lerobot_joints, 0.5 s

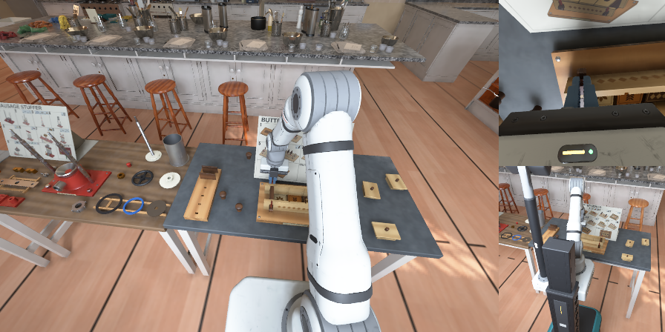R joints -11 39 107 0 34 14, 569 102 881, 0 0 -100, -3 -100 0, 5. Torso joints 531. Base. Camera 4 157 1563, 69 6 -72, 8 -100 0
{"j1.pos": -11.4, "j2.pos": 38.8, "j3.pos": 107.0, "j4.pos": -0.4, "j5.pos": 34.3, "j6.pos": 13.6, "grip.pos": 5, "t1.pos": 531.2, "forward.pos": 0.0, "left.pos": 0.0, "turn_left.pos": 0.0}

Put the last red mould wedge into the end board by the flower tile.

{"j1.pos": -11.4, "j2.pos": 38.8, "j3.pos": 107.0, "j4.pos": -0.4, "j5.pos": 34.2, "j6.pos": 13.6, "grip.pos": 18, "t1.pos": 531.2, "forward.pos": -0.2, "left.pos": 0.0, "turn_left.pos": 0.0}
